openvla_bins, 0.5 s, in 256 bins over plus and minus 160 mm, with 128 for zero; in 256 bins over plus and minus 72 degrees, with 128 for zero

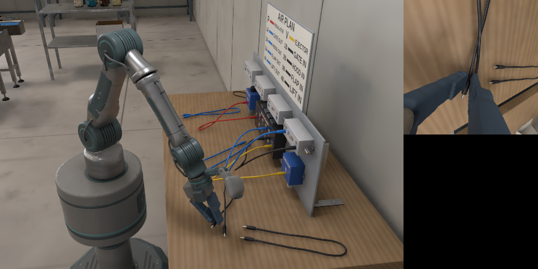R 51 270 1177, 37 87 33, 84 -17 -51, 8. Base. Camera 1663, -1 -87 -50

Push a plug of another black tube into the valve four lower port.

107 135 110 128 128 128 18 128 128 128
